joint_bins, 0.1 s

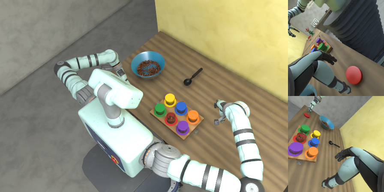R joints 53 87 -38 122 120 -68 11, 418 -238 255, -1 0 -100, 57 82 0, 68, tips 13 -1 105, 18 80 105, 3 80 105. L joints -4 82 -9 113 137 -82 -60, 297 361 86, 0 0 -100, 9 100 0, 74, tips 13 4 105, 18 -83 105, 3 -83 105. Torso joints 283. Base. Camera -123 -466 1292, 30 46 -83, 70 -70 -13

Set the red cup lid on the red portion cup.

128 128 128 128 128 128 128 214 128 128 128 128 128 128 128 128 128 127 125 126 127 124 129 126 233 128 128 128 128 128 128 128 128 128 128 128 128 128
